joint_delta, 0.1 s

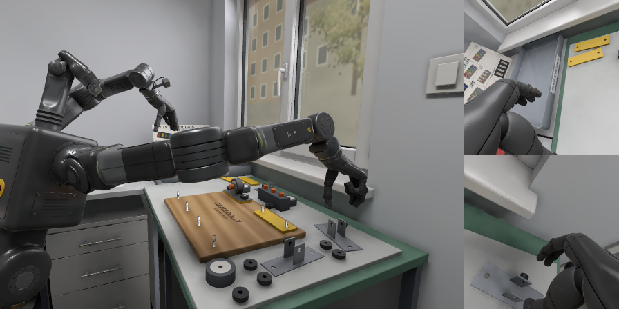R joints 28 102 -8 65 84 -64 26, 440 -767 112, -1 0 -100, 64 -77 -1, 58, tips 15 10 125, 23 83 126, 6 84 126, -10 40 66, -21 39 60. L joints 146 4 -84 83 91 -96 80, 497 -86 278, 0 0 -100, -100 0 0, 96, tips 15 12 123, 21 -106 124, 4 -106 125, -13 -107 122, -28 -104 102. Torso joints 104. Base. Camera -258 -816 335, 86 48 -15, 49 -87 2

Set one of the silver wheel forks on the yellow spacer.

R525494465510494513509496t500505500i500498500m500498500r500500499l499500500 L499500500500500500500500 B500500500
